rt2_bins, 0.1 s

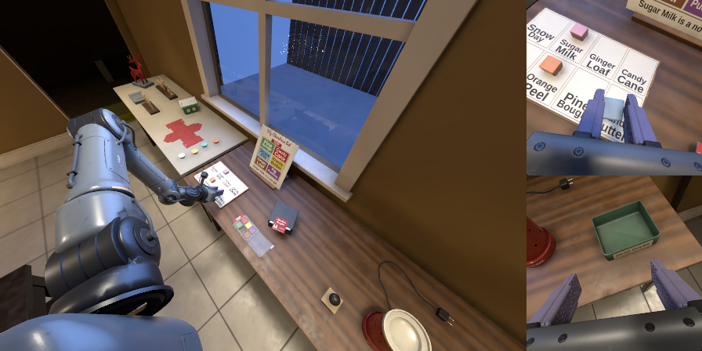R 371 -399 137, 71 -1 -71, -1 -100 0, 94. L 267 632 82, 62 34 -71, 48 -88 0, 28. Base. Head 59 51. Camera 199 66 838, 33 55 -77, 86 -51 0

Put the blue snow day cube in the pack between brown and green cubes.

0 128 128 128 128 128 128 0 130 107 130 128 128 120 187 128 128 128 128 128
